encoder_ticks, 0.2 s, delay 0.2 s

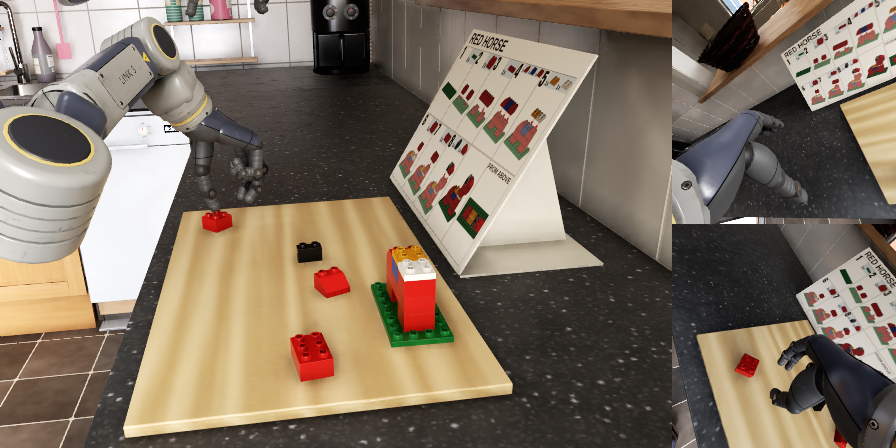R joints 45 57 -91 111 34 -73 42, 461 -79 973, 0 -1 -100, 92 38 0, 37, tips 15 21 124, 24 73 125, 6 74 125, -10 40 66, -22 39 59. L joints 37 92 -60 96 64 -98 51, 536 147 1218, 0 0 -100, -100 0 0, 96, tips 15 12 123, 21 -106 124, 4 -106 125, -13 -107 122, -28 -104 102. Torso joints 659. Base. Camera 286 -906 1253, 35 86 -36, 92 -39 -3
2566,2702,1010,3315,2438,1222,2531,37,15,21,124,24,73,125,6,74,125,-10,40,66,-22,39,59,2464,3100,1360,3138,2774,934,2626,96,15,12,123,21,-106,124,4,-106,125,-13,-107,122,-28,-104,102,659,0,0,2048

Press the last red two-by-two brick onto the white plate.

2472,2690,1007,3291,2422,1232,2540,42,15,18,124,24,76,125,6,76,125,-10,40,66,-21,39,60,2464,3100,1360,3139,2774,934,2627,96,15,12,123,21,-106,124,4,-106,125,-13,-107,122,-28,-104,102,659,0,0,2048
